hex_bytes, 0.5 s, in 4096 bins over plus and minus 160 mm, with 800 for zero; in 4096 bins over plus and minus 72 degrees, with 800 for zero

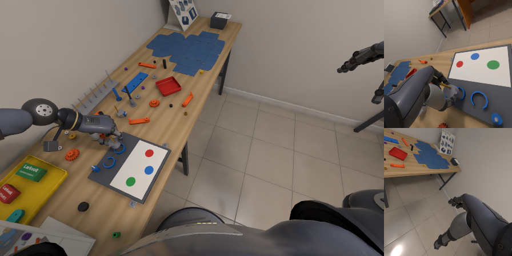R 429 266 320, 0 100 0, -14 0 99, 96, tips 15 -12 123, 21 106 124, 4 106 125, -13 107 122, -28 104 102. L -297 514 287, 0 100 0, -94 0 -33, 18, tips 15 -24 124, 15 -68 125, 6 -45 62, -10 -43 56, -22 -42 51. Base. Camera 1394, 0 83 56, 100 0 0

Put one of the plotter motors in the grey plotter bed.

8008008008008008000008008008008008008008008008008008008008008008008077F588B7F17F3806F95800800800800800800800800800800800800800800800800800800
